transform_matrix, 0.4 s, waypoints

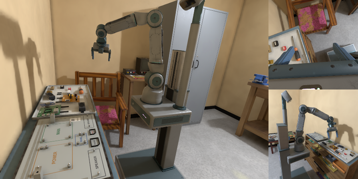R 378 -295 286, -9 -51 -85, -97 24 -5, 110. Base. Camera 574 871 417, -38 -88 -30, -93 37 9
matrix: -0.233 -0.969 -0.087 0.378 -0.822 0.244 -0.514 -0.295 0.519 -0.048 -0.853 0.286; gripper: 0.110
base: 0.000 0.000 0.000

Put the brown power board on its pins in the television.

matrix: -0.115 -0.991 -0.068 0.504 -0.793 0.133 -0.595 -0.237 0.599 -0.014 -0.801 0.250
